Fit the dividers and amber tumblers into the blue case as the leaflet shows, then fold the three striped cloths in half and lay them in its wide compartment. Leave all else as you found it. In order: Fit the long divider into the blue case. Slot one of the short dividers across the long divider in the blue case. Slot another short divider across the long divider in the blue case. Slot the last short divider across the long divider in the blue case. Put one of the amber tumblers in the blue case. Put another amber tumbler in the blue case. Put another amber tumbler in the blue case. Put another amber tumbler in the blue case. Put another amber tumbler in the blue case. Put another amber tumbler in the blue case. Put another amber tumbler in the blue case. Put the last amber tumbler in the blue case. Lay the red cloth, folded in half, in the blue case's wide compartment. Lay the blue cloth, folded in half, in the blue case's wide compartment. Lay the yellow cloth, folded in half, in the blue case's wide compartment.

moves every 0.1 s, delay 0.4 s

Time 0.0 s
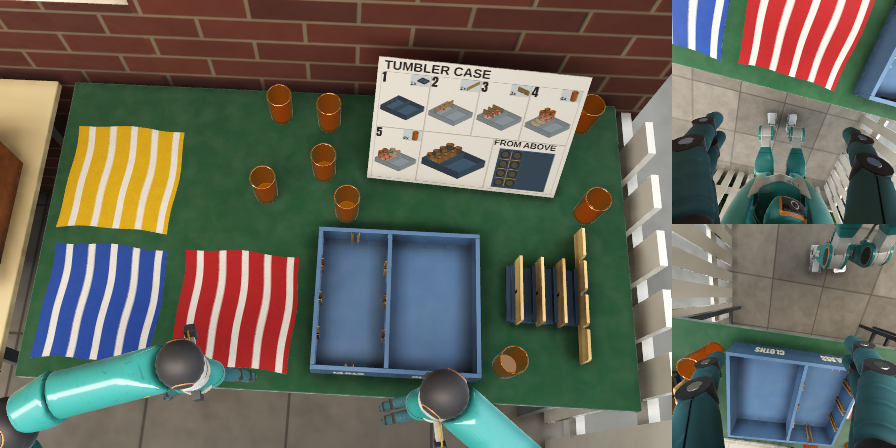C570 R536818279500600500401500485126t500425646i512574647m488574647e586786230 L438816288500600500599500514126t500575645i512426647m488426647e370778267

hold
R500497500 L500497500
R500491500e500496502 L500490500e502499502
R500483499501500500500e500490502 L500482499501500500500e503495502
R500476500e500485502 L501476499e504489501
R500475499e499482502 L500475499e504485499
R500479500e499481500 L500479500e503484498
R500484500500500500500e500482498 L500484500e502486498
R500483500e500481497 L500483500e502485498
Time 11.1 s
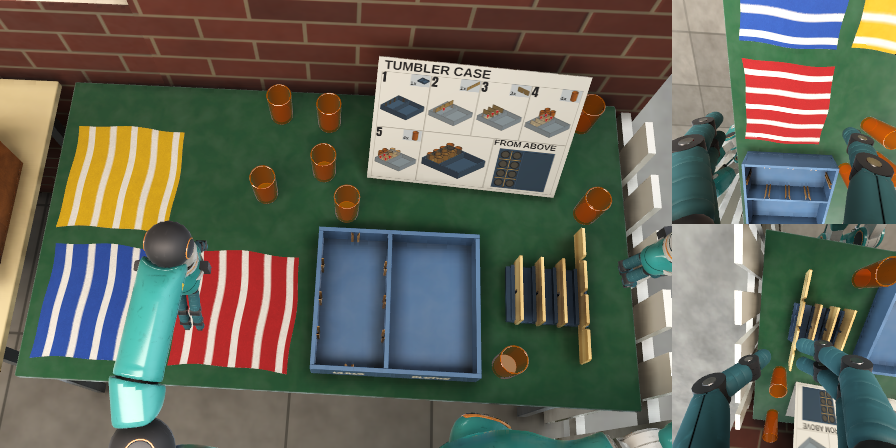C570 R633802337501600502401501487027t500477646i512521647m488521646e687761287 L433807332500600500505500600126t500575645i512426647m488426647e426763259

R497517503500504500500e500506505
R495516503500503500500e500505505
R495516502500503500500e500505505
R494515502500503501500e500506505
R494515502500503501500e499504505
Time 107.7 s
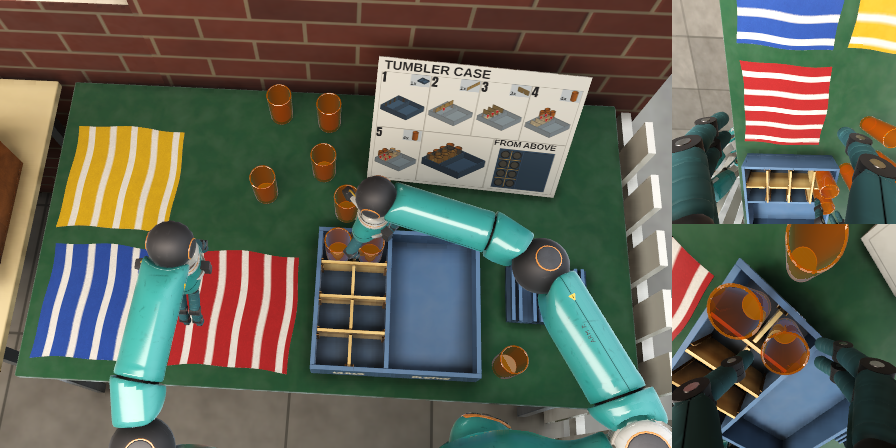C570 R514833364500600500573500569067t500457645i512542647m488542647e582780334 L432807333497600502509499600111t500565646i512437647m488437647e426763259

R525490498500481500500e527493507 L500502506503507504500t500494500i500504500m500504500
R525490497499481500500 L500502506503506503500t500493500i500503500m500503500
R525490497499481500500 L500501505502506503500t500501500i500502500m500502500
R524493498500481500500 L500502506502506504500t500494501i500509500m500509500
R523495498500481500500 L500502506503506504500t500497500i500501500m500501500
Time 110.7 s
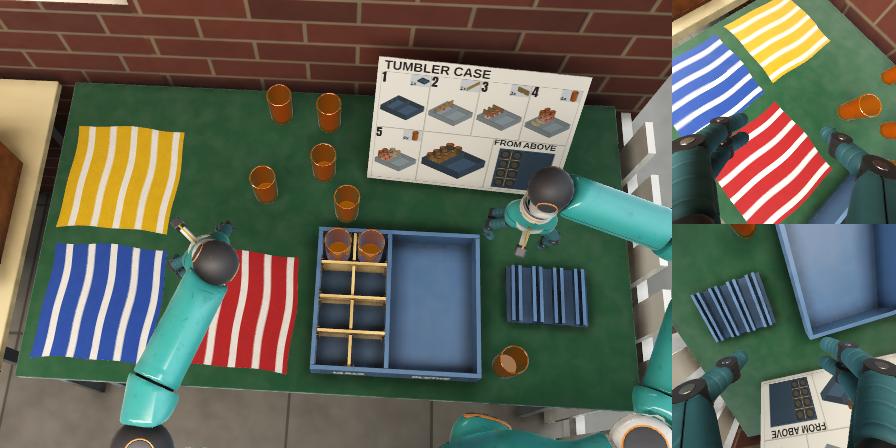C570 R584817360500600500403500525079t500451645i512547647m488547647e651775332 L431813353469586541575495566080t500549645i512453647m488453647e425766258

R520500499500482500500 L500502505503506504500
R518500500500483500500 L500502505503505503500
R516500500500485500500 L500502505502505503500
R512500499500489500500 L499501503501504502500
R508500499500493500500 L500501502501503501500
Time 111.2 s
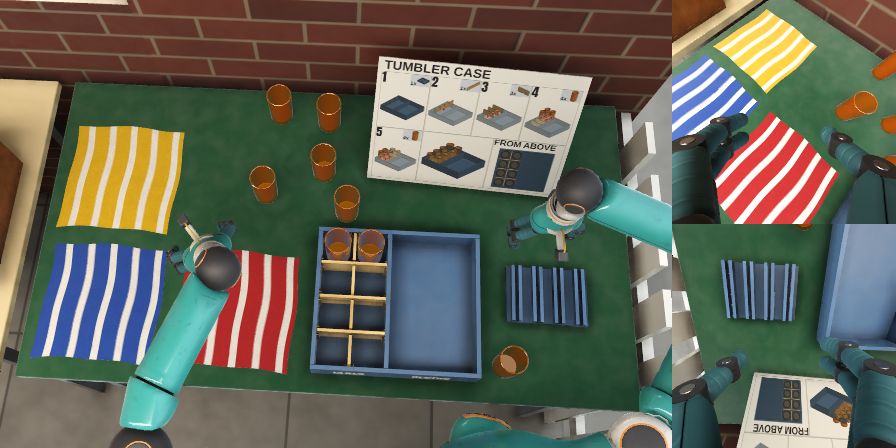C570 R596817359500600500401500489079t500451645i512547647m488547647e660774326 L430814356468581549582498557080t500549645i512453647m488453647e425767257

R504500500500496500500
hold
hold
hold
B500501499
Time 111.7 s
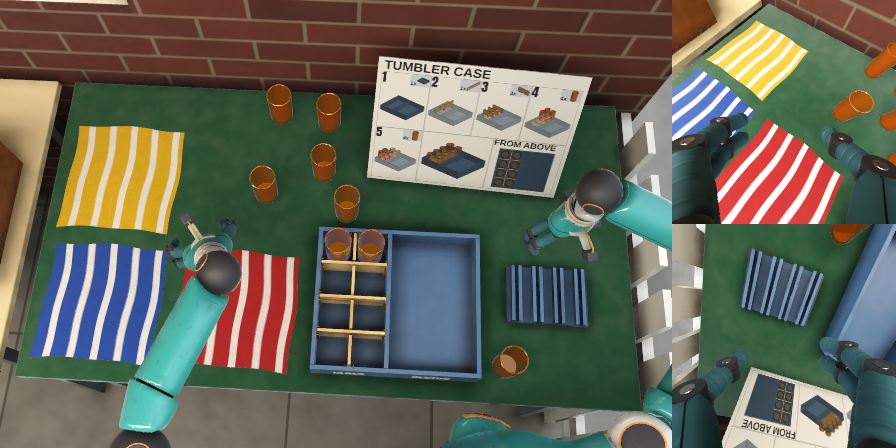C570 R601817359500600500404500471079t500451645i512547647m488547647e665774322 L430815358469579553586500551080t500549645i512453647m488453647e424768256

B500503497
L499500500 B500506494
B499509490
B499513487
B499516484
B499519481
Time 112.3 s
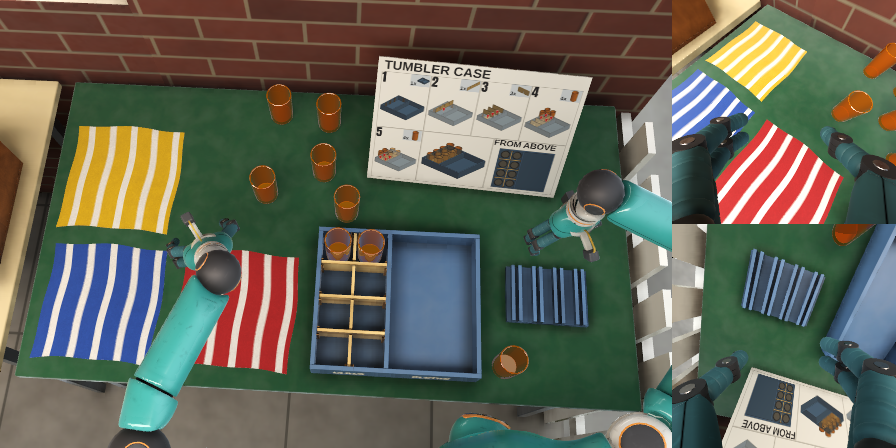C570 R601817358500600500404500472079t500451645i512547647m488547647e664774321 L430815359469579553586500551080t500549645i512453647m488453647e423768257

B499522477
B499525474
B499527472
B499529471
B499531468
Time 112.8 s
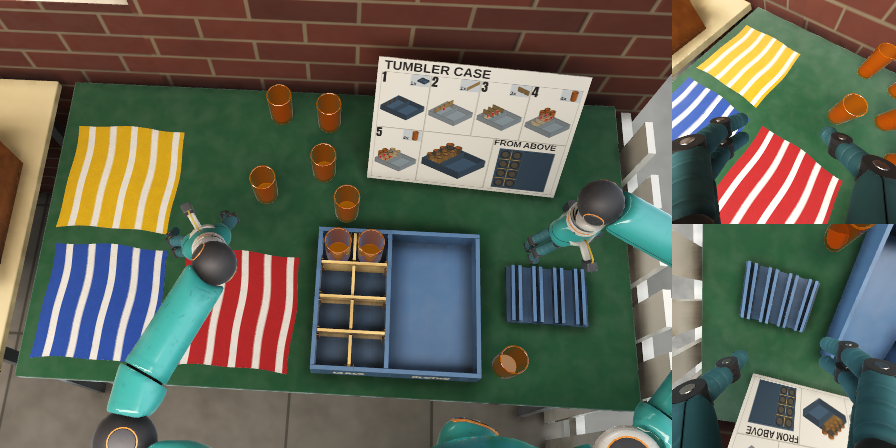C570 R601817353500600500402500478079t500451645i512547647m488547647e661774311 L430815364473579555589500545080t500549645i512453647m488453647e417768263

B499533466
B499534464
B499536463
R500500500 B499537462
B499538461
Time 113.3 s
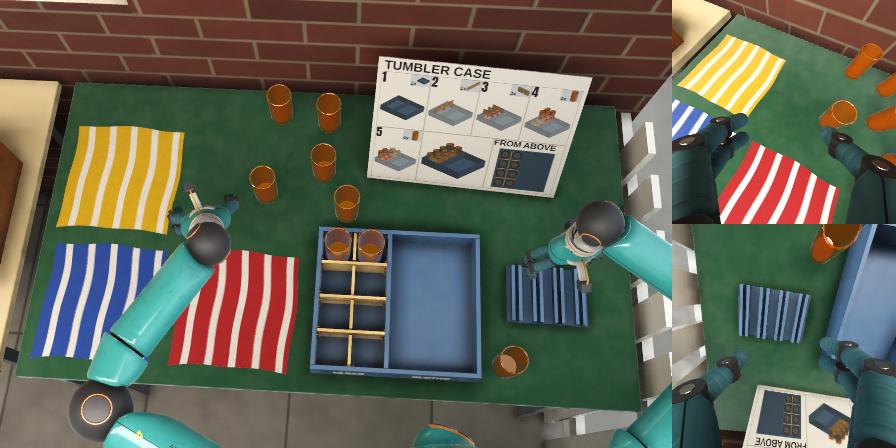C570 R599817343500600500401500490079t500451645i512547647m488547647e655774295 L431815375479579558594500534080t500549645i512453647m488453647e406768276

B499538460
B499539460
B499539460
B499538460
B499538461
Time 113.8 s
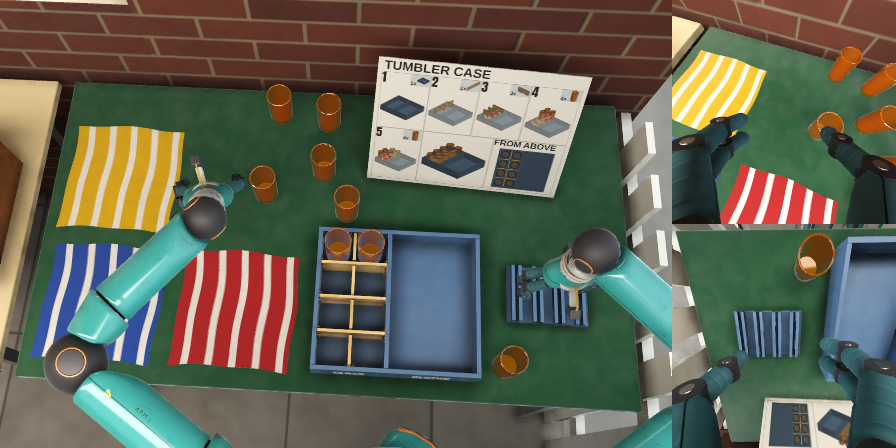C570 R596817331500600501400500505079t500451645i512547647m488547647e644774276 L434815388488579560598500520080t500549645i512453647m488453647e395768294

B499537462
B499536463
B498534464
B498533466
B499531468
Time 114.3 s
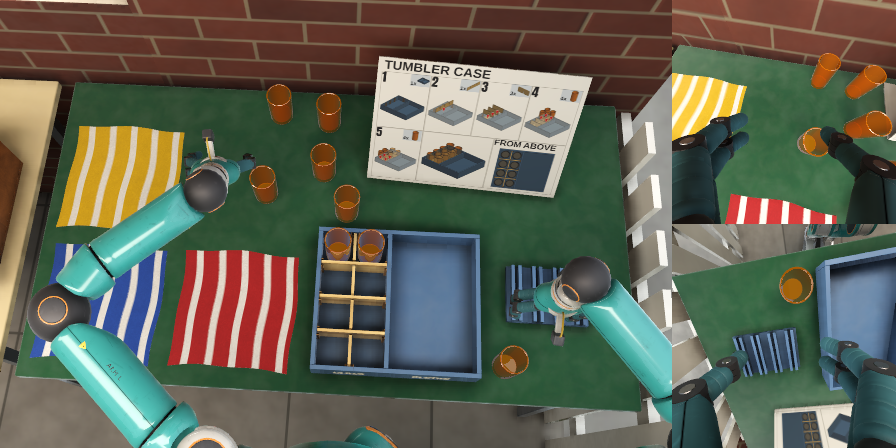C570 R591817320500600501402500520079t500451645i512547647m488547647e629774258 L439815400497579561600500505080t500549645i512453647m488453647e386768314

B499529470
B499527472
B499524475
B499521478
B499519481
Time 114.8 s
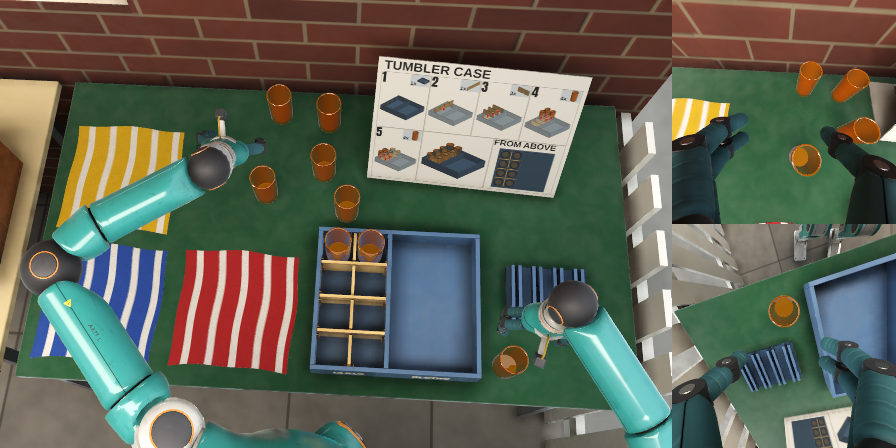C570 R584817311500600500406500533079t500451645i512547647m488547647e615774245 L445815411506579561600500491080t500549645i512453647m488453647e381768331

B499516484
B500513487
B500509490
B500506493
hold
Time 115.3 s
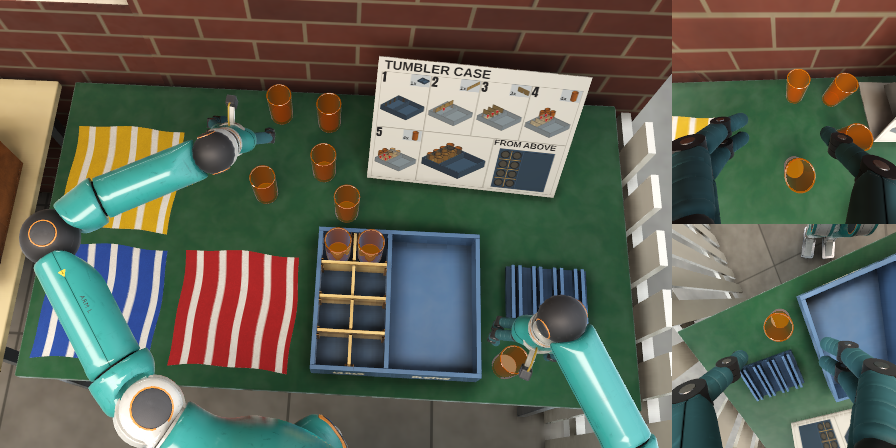C570 R581817306500600500408500540079t500451645i512547647m488547647e605774237 L449815416510579560599500484080t500549645i512453647m488453647e379768342

hold
hold
hold
hold
L503504508
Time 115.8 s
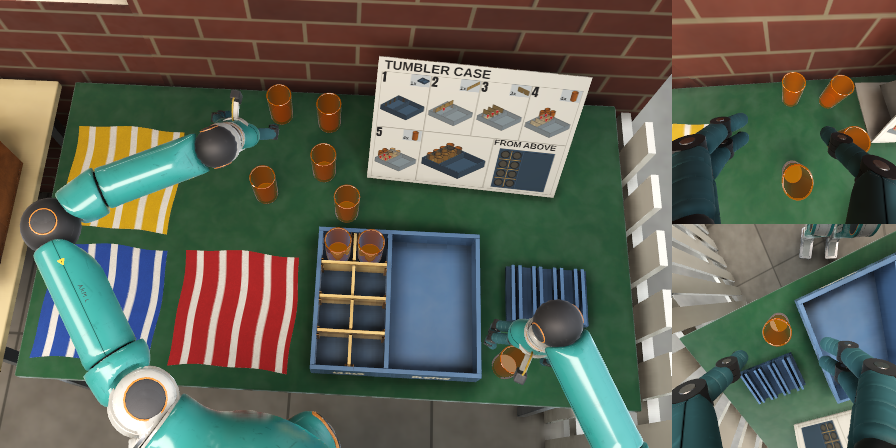C570 R580817305500600500409500542079t500451645i512547647m488547647e603774236 L451815418512579560598500482080t500549645i512453647m488453647e379768346

L507509517
L511514526500501500500
L512516532
L513517534501501500500
L513517534
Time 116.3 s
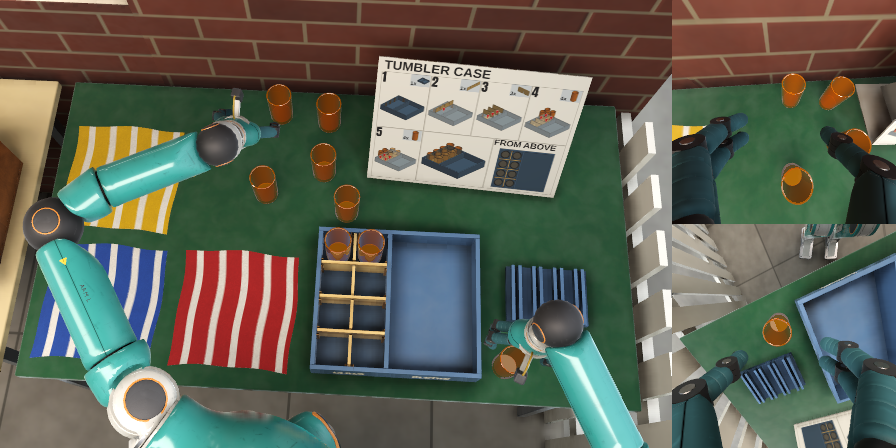C570 R580817305500600500409500542079t500451645i512547647m488547647e603774236 L452817421512579560598499482080t500549645i512453647m488453647e381769347

L512515531501501501500
L510513527
L508509520
L505506514
L503503507
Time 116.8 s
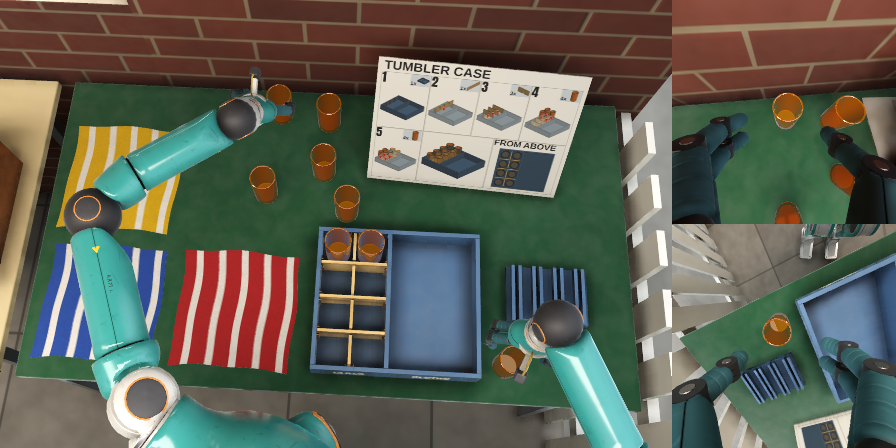C570 R580817305500600500409500542079t500451645i512547647m488547647e603774236 L459825439512579560598500480080t500549645i512453647m488453647e396777354

hold
L500500500
hold
hold
L500504502
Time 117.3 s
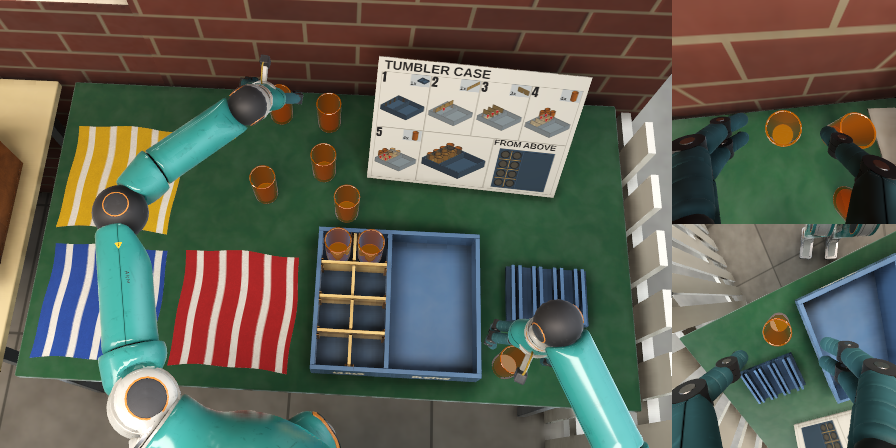C570 R580817305500600500409500542079t500451645i512547647m488547647e603774236 L461829446512579560598500480080t500549645i512453647m488453647e403780356

L501507503
L501511505499501500500
L501514506
L501515506
L502515506
L501515504
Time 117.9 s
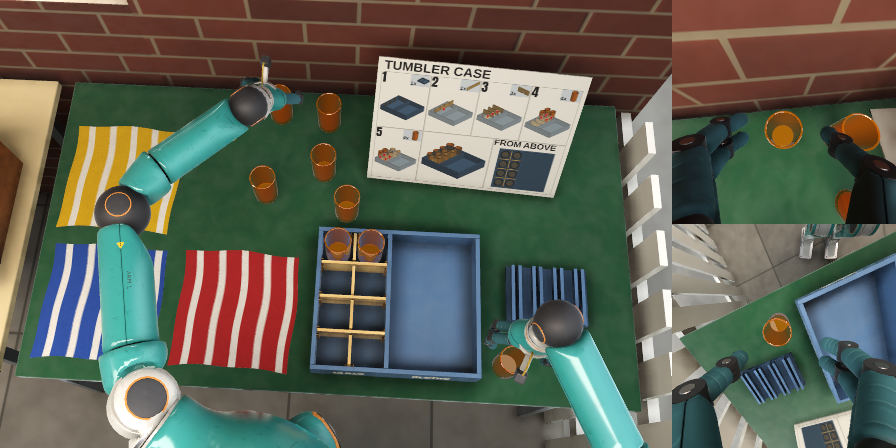C570 R580817305500600500409500542079t500451645i512547647m488547647e603774236 L462831447513579560598500479080t500549645i512453647m488453647e404781357

L500516501
L500515500
L500512500
L499509500
L500507500
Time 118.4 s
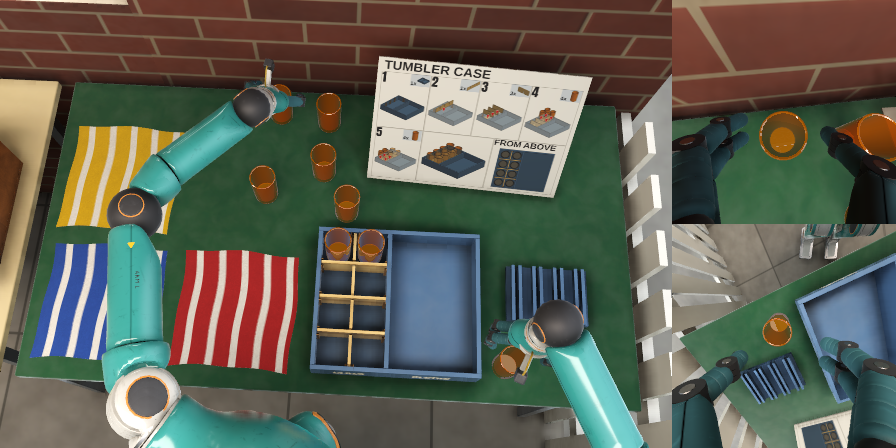C570 R580817305500600500409500542079t500451645i512547647m488547647e603774236 L462840449513579559598500479080t500549645i512453647m488453647e407786357

hold
hold
hold
hold
Lt500495500i500504500m500504500
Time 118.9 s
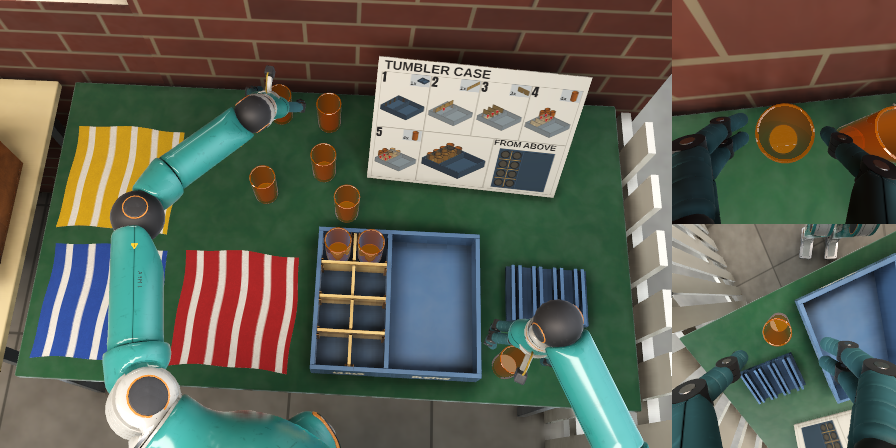C570 R580817305500600500409500542079t500451645i512547647m488547647e603774236 L462845449513579560598500479080t500549645i512453647m488453647e408788357

L500500500t500487500i500511500m500511500
Li500511500m500511500
Lt500490500i500512500m500512500
Lt500489500i500512500m500512500
Lt500496499i500504499m500504499
Lt500498500i500503500m500501500
Lt500495499i500504499m500504499
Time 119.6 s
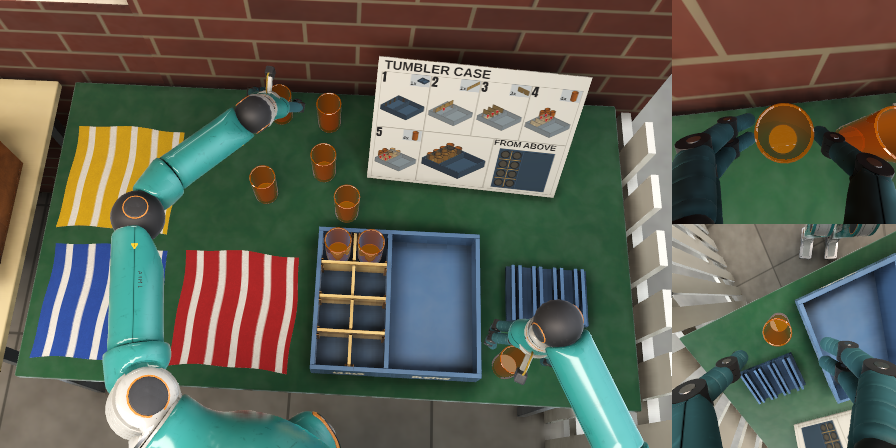C570 R580817305500600500409500542079t500451645i512547647m488547647e603774236 L462845449513579560598500479055t500536645i512465647m488465647e408788357

Lt500488498i500509498m500510498
Lt500482496i500514497m500515497
hold
hold
Lt500483495
hold
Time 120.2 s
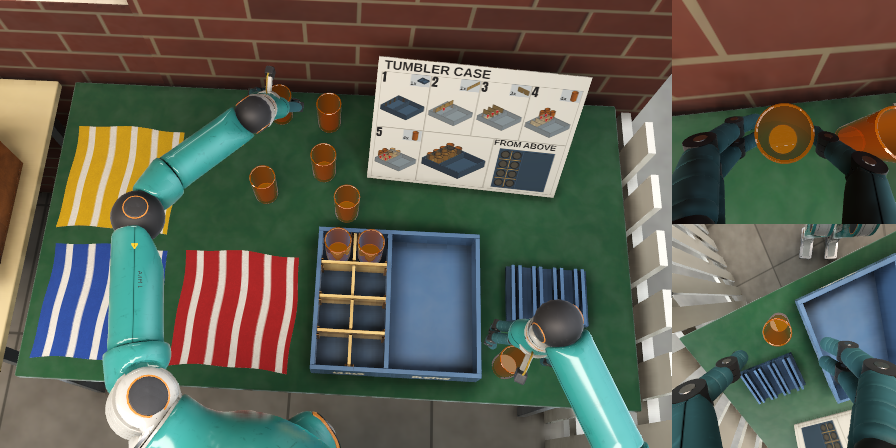C570 R580817305500600500409500542079t500451645i512547647m488547647e603774236 L462845449513579560598500479048t500533645i512469646m488468646e408788357

hold
L500488500
L500475498
L500462491
L499457482e482474496
L499455476e479472494
L499459471
L501465467500501500500
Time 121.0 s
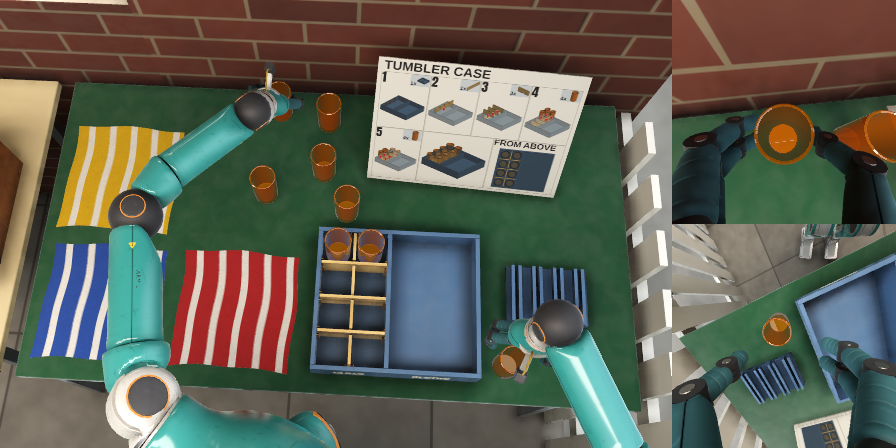C570 R580817305500600500409500542079t500451645i512547647m488547647e603774236 L462838449513579560598500479047t500532645i512469646m488468646e405783357

L503469463500503500500
L506480457499506500500
L510492452499508500500
L511498450499510500500
L511499451499510500500
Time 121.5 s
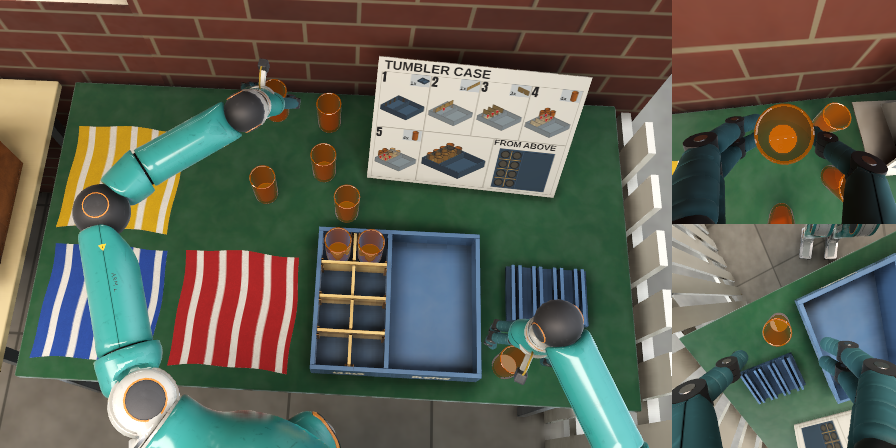C570 R580817305500600500409500542079t500451645i512547647m488547647e603774236 L462816433514579560597500478047t500532645i512469646m488468646e393771353

L511500451499510500500
L511500450499510500500
L512499450499510500500e491494495
L513499451499510500500e495494495
L517500453499510500500e501495499
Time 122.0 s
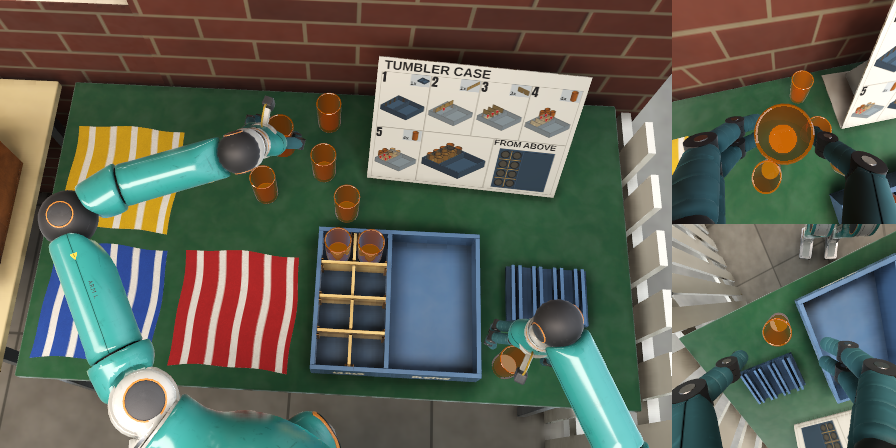C570 R580817305500600500409500542079t500451645i512547647m488547647e603774236 L468811407523579557593500462047t500532645i512469646m488468646e383768348

L521500455499510500500
L526500456499509500500
L529500458499508500500
L529501459500509500500
L529501459500509500500e529498511
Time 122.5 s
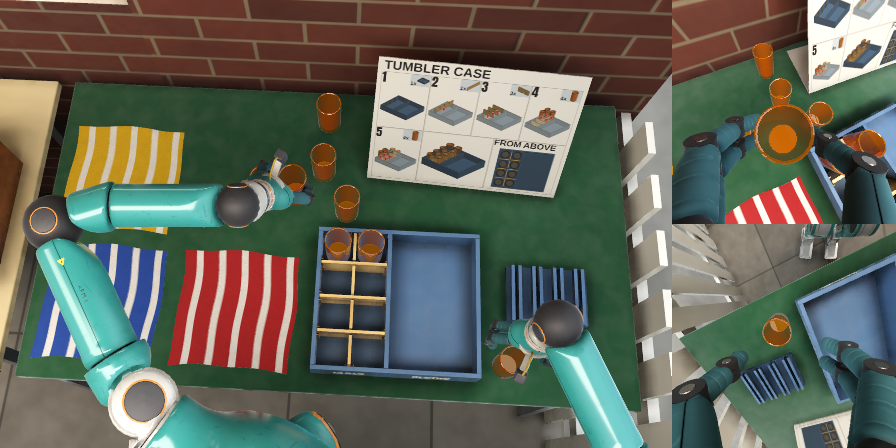C570 R580817305500600500409500542079t500451645i512547647m488547647e603774236 L476811380533579552584500446047t500532645i512469646m488468646e382765347

L529501459499509499500
L530502460499508500500
L533507466500507500500
L535512473500507500500
L532519486
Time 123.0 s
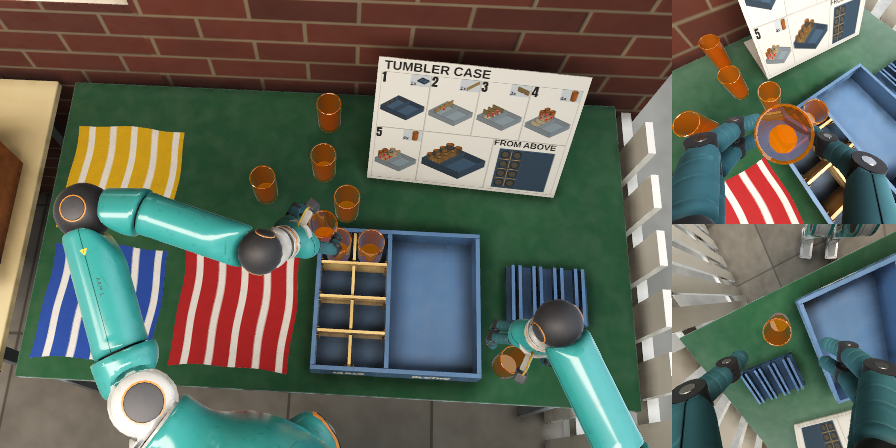C570 R580817305500600500409500542079t500451645i512547647m488547647e603774236 L492812357541579546574500432047t500532645i512469646m488468646e398765353

L526523498e528513503
L516523502e516512502
L507517502
L501510501
hold
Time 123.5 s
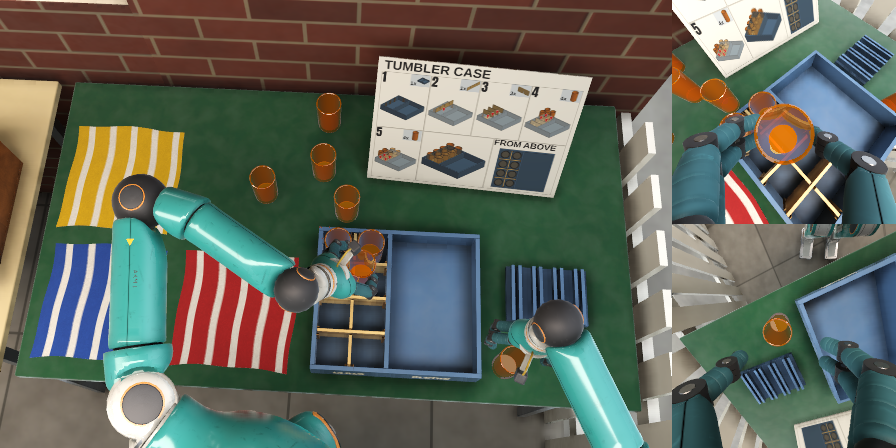C570 R580817305500600500409500542079t500451645i512547647m488547647e603774236 L510819344545579540566500425047t500532645i512469646m488468646e419771357

L500500500
hold
hold
L499501500
L499502501500500501500
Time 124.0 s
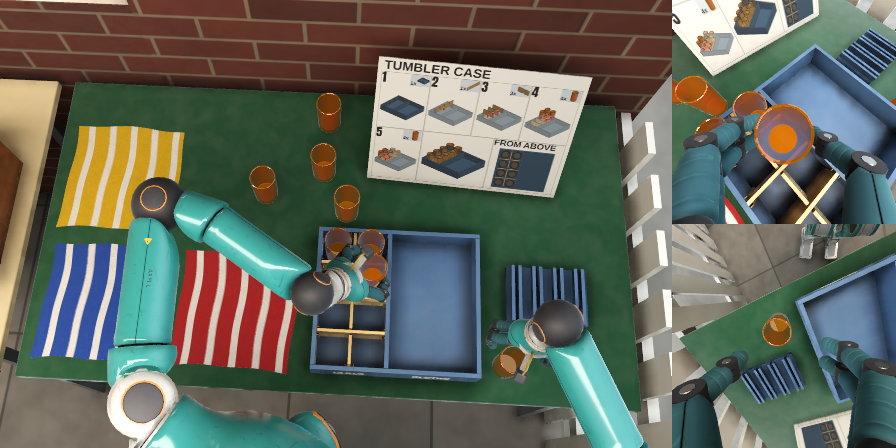C570 R580817305500600500409500542079t500451645i512547647m488547647e603774236 L513825345546579540566500425047t500532645i512469646m488468646e421774358

L499502501
L499502501500500501500
L499504500
L499505500
L500505500
L500505500
L500505500
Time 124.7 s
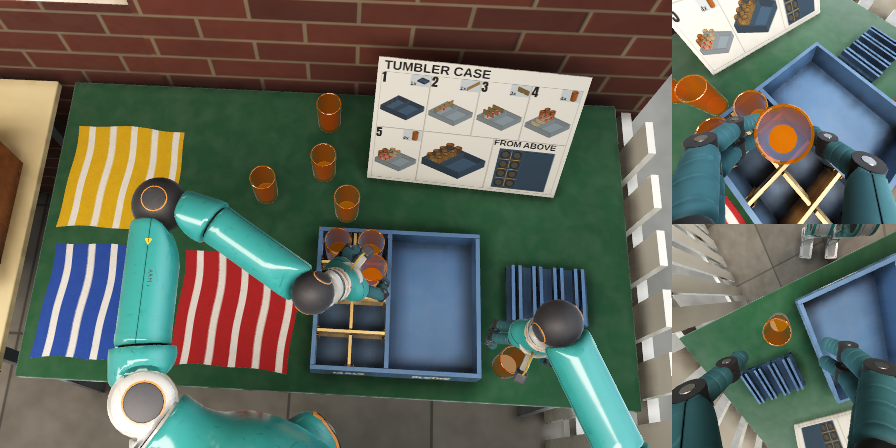C570 R580817305500600500409500542079t500451645i512547647m488547647e603774236 L512826345545580540566501425047t500532645i512469646m488468646e421774358

L500505500
L500505500
L500505500
L500505500
L500506500
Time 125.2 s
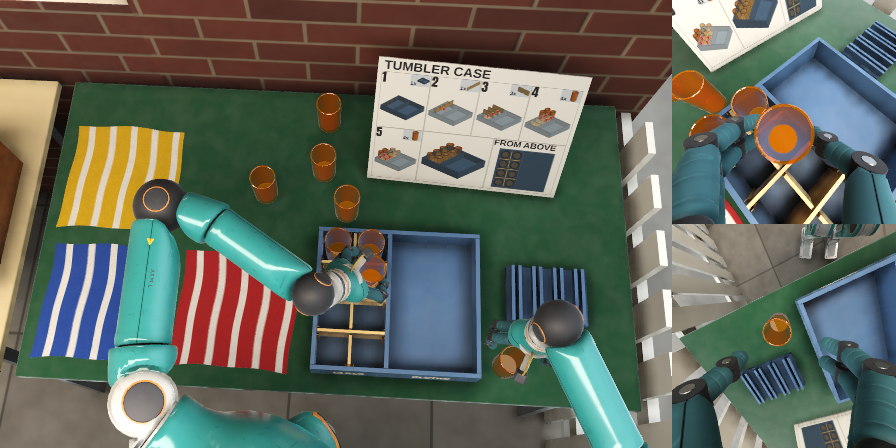C570 R580817305500600500409500542079t500451645i512547647m488547647e603774236 L512829345545580540566501425047t500532645i512469646m488468646e421776358

L499506500
L499505500
L500505500
L500505499
L500505499
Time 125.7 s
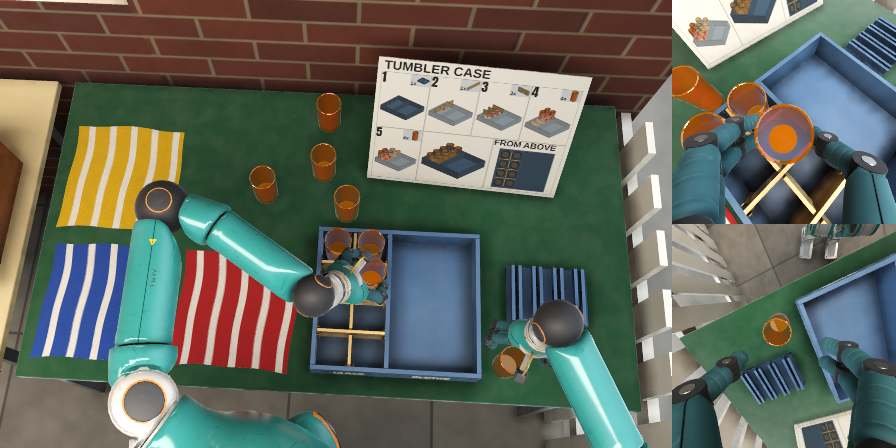C570 R580817305500600500409500542079t500451645i512547647m488547647e603774236 L512832345545580540566501425047t500532645i512469646m488468646e421779358

L500505500
L500505500
L500505500
L500505500
L500505500
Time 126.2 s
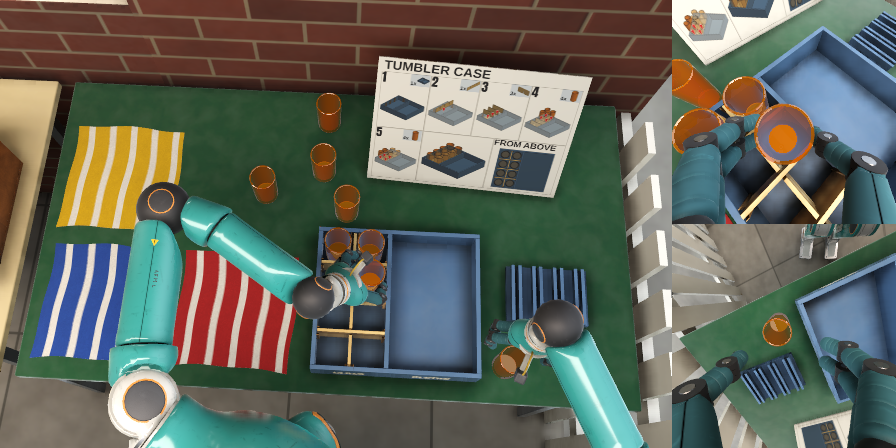C570 R580817305500600500409500542079t500451645i512547647m488547647e603774236 L512835345545580540566501425047t500532645i512469646m488468646e421781358

L500505499
L500506499
L500506500
L500505500
L500505500
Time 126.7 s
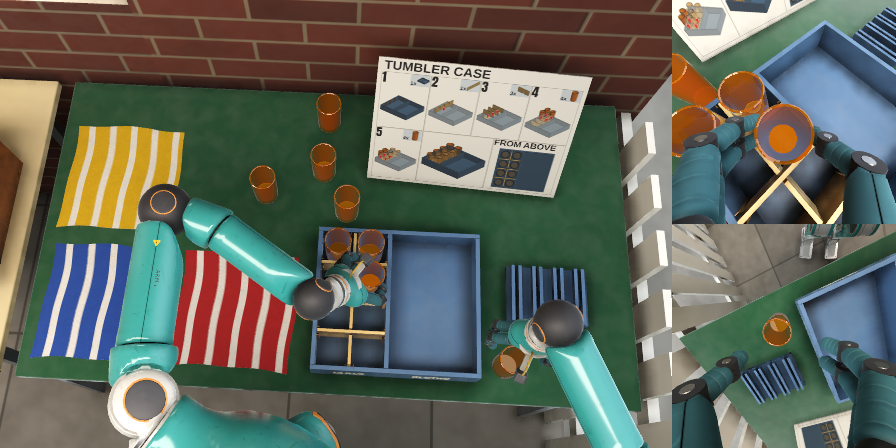C570 R580817305500600500409500542079t500451645i512547647m488547647e603774236 L512839345545580540566501425047t500532645i512469646m488468646e422783358

L500505500
L499504500
L499503500e501498500
L500503500
L500499500
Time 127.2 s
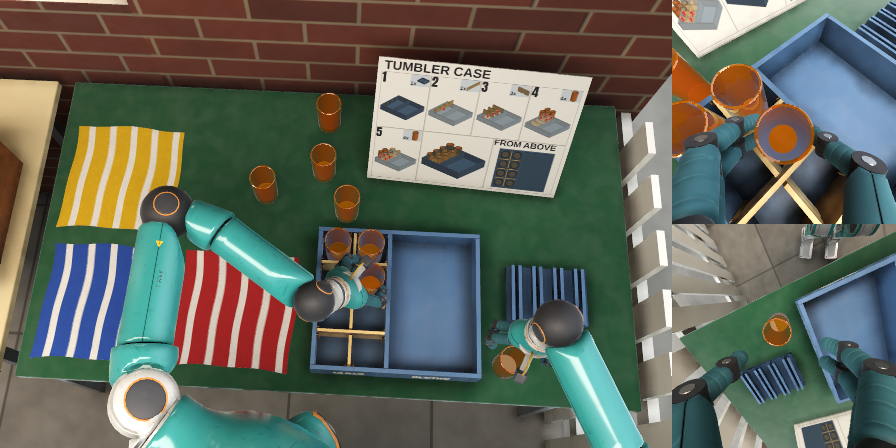C570 R580817305500600500409500542079t500451645i512547647m488547647e603774236 L512842345545580540566501425047t500532645i512469646m488468646e422785358

hold
L500500500
hold
hold
hold
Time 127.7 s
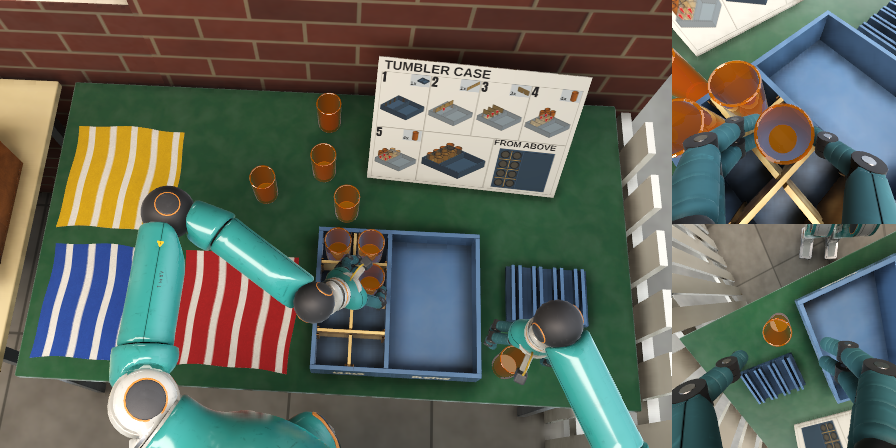C570 R580817305500600500409500542079t500451645i512547647m488547647e603774236 L512842345545580541566501425047t500532645i512469646m488468646e422784358

Lt500489498i500508499m500509499
Lt500497500i500502500m500502500
Lt500501500i500499500m500499500
Lt500502500i500498500m500498500
Lt500503500i500497500m500497500
Lt500505500i500494500m500495500
Lt500507500i500493500m500494500
Lt500505500i500495500
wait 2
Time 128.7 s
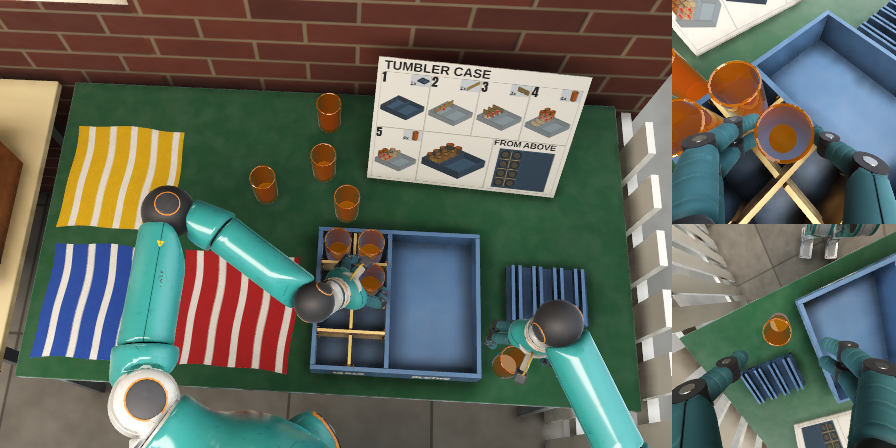C570 R580817305500600500409500542079t500451645i512547647m488547647e603774236 L512842345545580540566501425053t500536645i512466647m488465647e422784358

Lm500498500
hold
Lm500497500
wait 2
L500489500m500497500
L499476501
L496465507m500499500
L492462514t500504500i500495500m500497500
L484471526t500508500i500491500m500493500
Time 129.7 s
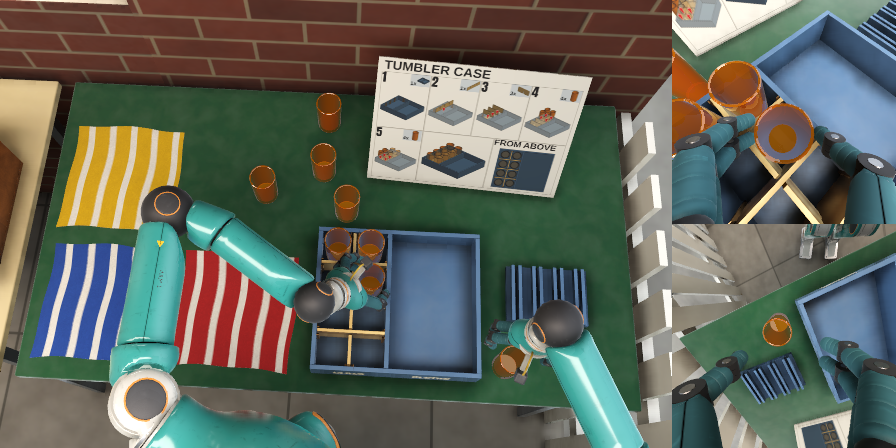C570 R580817305500600500409500542079t500451645i512547647m488547647e603774236 L512842345544580540566501425064t500541645i512461647m488460647e422783358

L477484536i500492500
L474490541
L474491542501500500500
L475492543501499500500
L477493544500497500500
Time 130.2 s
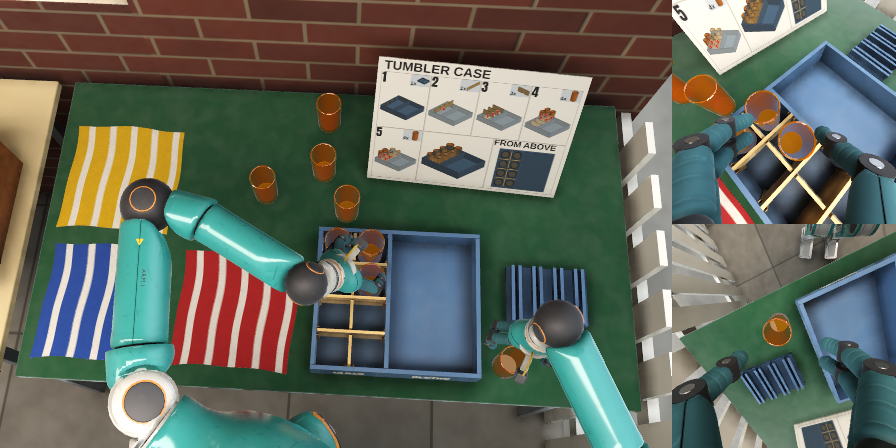C570 R580817305500600500409500542079t500451645i512547647m488547647e603774236 L507825353545580540566501425074t500546646i512455647m488455647e409773357

L481496546501492500500
L486499547501488500500e495497498
L489500548501487499500
L490499548501487499500
L489502548501486499500
